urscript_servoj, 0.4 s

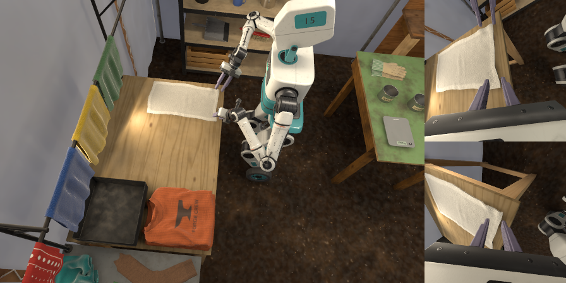R joints 61 51 -84 134 44 -60 -12, 393 -60 843, 38 45 -81, -89 -6 -45, 35. L joints 2 43 -18 140 -136 81 -44, 380 150 842, 43 -40 -81, -89 -5 -44, 34. Torso joints 336. Base. Camera 375 1076 2304, 1 -46 -89, -99 -13 6
servoj([1.0613, 0.8936, -1.4712, 2.3394, 0.7643, -1.0526, -0.2166]) # right
rq_move(186) # right
servoj([0.0356, 0.7524, -0.3171, 2.4486, -2.3713, 1.4154, -0.7763]) # left
rq_move(187) # left
set_torso([0.336])
set_base([0.000, 0.000, 0.0000])

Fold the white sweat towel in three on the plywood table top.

servoj([1.1867, 0.8045, -1.4231, 2.2671, 1.0918, -1.2189, -0.2273]) # right
rq_move(180) # right
servoj([0.2922, 0.6839, -0.3855, 2.3938, -2.1999, 1.7270, -0.6337]) # left
rq_move(179) # left
